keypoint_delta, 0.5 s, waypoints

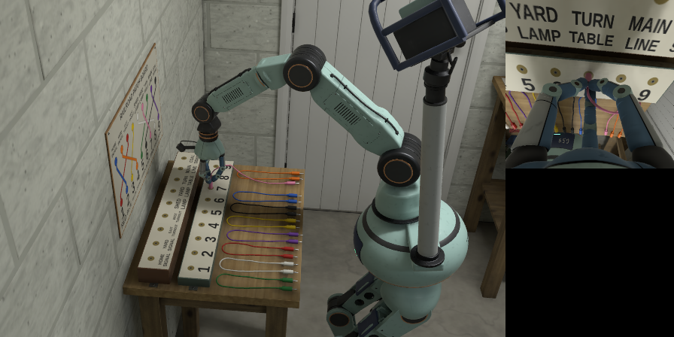R -116 1170 1613, 3 100 -3, 50 1 86, 1, tips 0 -12 147, 6 3 145, -5 4 146. Base. Camera 1239, 1 57 82, 100 -2 0

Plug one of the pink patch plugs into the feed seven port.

R501499500495501492505501508t500493499i504502500m496502500 B500500500
